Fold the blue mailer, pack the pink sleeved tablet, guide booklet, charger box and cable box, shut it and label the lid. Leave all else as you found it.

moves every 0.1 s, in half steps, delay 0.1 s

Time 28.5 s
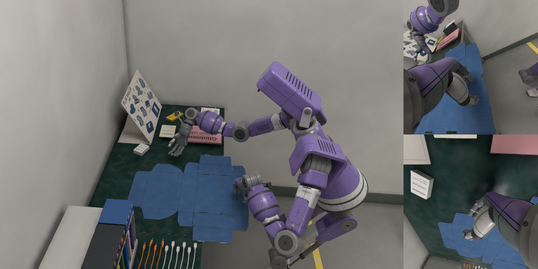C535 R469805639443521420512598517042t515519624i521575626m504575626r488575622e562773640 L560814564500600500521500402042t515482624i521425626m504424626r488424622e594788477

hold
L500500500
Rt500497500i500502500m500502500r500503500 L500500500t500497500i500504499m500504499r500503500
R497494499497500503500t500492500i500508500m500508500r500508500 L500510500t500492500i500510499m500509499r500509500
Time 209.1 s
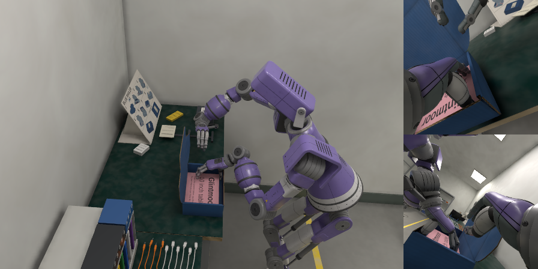C535 R513782615499556417499417444021t515529624i521565625m504565625r488565622e567732678 L521816600481598501598519498096t517511623i521394624m504393625r488393622e577799531

L492508501498500475500e484490514
L494502500499500479500t498497500e478486510
L496496499500500481500
L496496499500500481500t498498501e474484505
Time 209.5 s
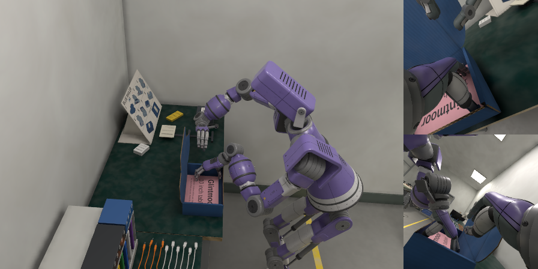C535 R513782615499556417499417444021t515529624i521565625m504565625r488565622e567732678 L520817600496600500600504498096t517509622i521394624m504393625r488393622e574797534

L497496499499500484500t499501501
L499500498499500490500t499503501
Lt499503500
Lm500501501
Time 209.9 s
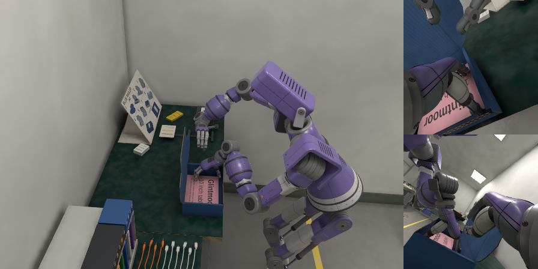C535 R513782615499556417499417444021t515529624i521565625m504565625r488565622e566732678 L520816600505600500600495498096t515511623i521394624m504393625r488393622e570795535

hold
Lt500501500
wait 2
R498502501
hold
Lm500502501
hold
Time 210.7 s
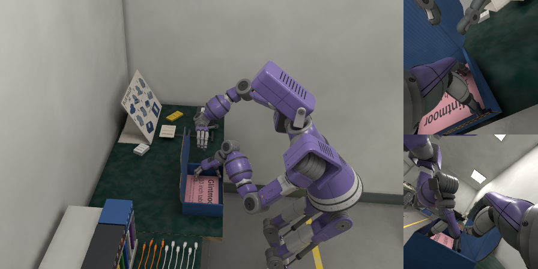C535 R513782615499556417499417444021t515529624i521565625m504565625r488565622e566733678 L520816600505600500600495498096t515512623i521394624m504393625r488393622e570795535

R500500500
R505498509t500494500i500506500m500506500r500507500 L499498498t500493501i500511501m500506500r500505500e490494497
R514498523t500488500i500512500m500512500r500512500 L497488499t500487502i500516502m500512500r500511500e482488496
R530496545t500484500i500516500m500516500r500513500e524482521 L494464500t500486501i500516501m500511500r500511500e465476497
R549492568t500482500i500517500m500517500r500515500 L490438501i500513500m500511500r500511500e448462497
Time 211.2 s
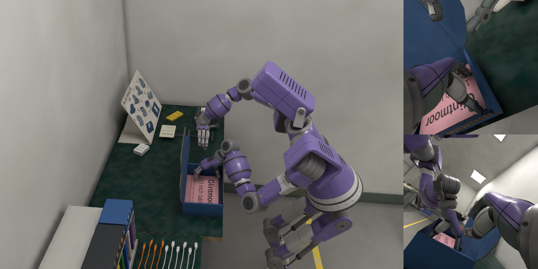C535 R514782617499556417499417444032t515523624i521570625m504571625r488571622e568732679 L519815600505600500600495498089t515506624i521405625m504400626r488399622e568794535

R558490584t500482500i500517500m500517500r500517500 L485422501t500495500i500510500m500512500r500511500e444452502
R564492588t500482500i500517500m500518500r500520500 L483414499t500495500i500505500m500512500r500511500e446448508
R556492576t500483499i500514500m500517500r500516499 L488426472501508502500t500492500i500503500m500505500r500509500e461466479
R540494554r500511499 L496450425503520508500t500492500m500505500r500505500e484496423
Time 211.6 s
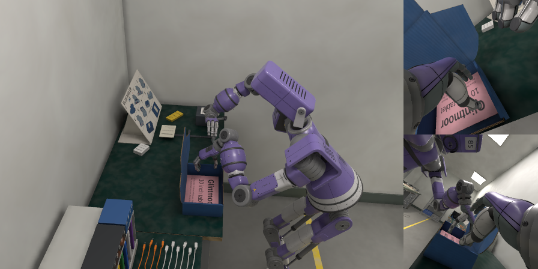C535 R527780635498556417499417444083t515498625i521596625m504596626r488596622e579729687 L516797600505600500600495497061t515494625i521419625m504416626r488415622e557785535

R523496530i500505500r500506500 L501470386505530515500t500492499i500507499m500504499e507512371
R508498510 L504478370504534518500t500501500i500501500m500502500
L505480367504536518500t500499500i500501500m500501500
L505480367504536518500i500497500
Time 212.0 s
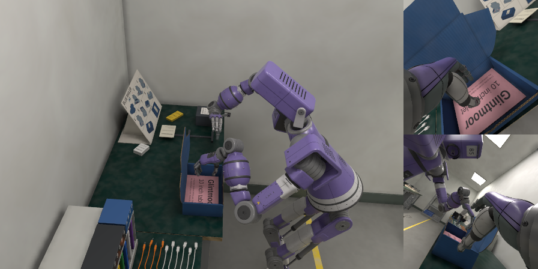C535 R531779641499556417499417444096t515490623i521603625m504604625r488604622e584728690 L516790576494600503597506475052t515488625i521422625m504419625r488418622e557785512

R500500500 L506484369503530514500i500498500
L506490369501522510500
L505500365e595442358
L507508365500500500500
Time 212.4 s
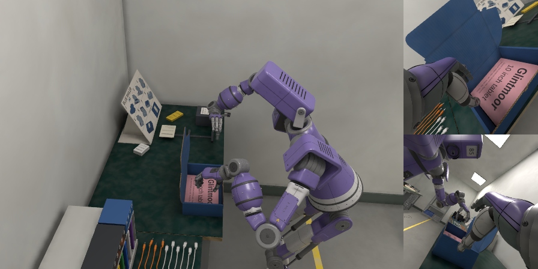C535 R531779641499556417499417444096t515490623i521603625m504604625r488604622e584729690 L517788548485599507589516457052t515487625i521420625m504420625r488418622e573781479

L511512376499494496500
L516510391499492496500
L519508407499492496500
L521506419499494496500e570406446
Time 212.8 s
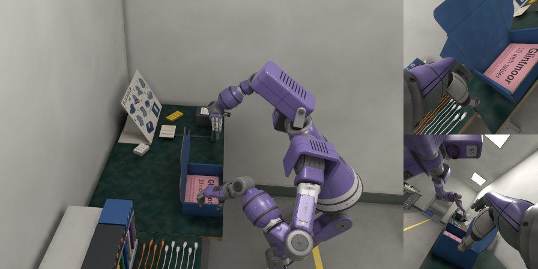C535 R531779641499556417499417444096t515490623i521603625m504604625r488604622e584728690 L520789524487599506591515460052t515487625i521420625m504420625r488418622e593764456

L523502431499496496500e566442469
L524502441499496498500e566502494
L525502443499494498500e570548512
L526502440497494497500e565552518
